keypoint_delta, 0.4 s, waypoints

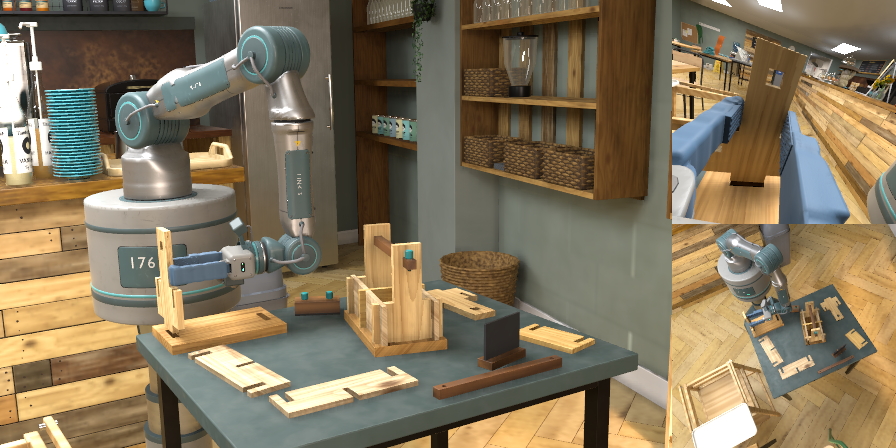R -317 347 1396, -94 1 -34, -34 0 94, 49. Base. Camera 481, -1 19 98, 100 3 0

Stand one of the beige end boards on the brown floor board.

R501511503497499511504499490 B500500500
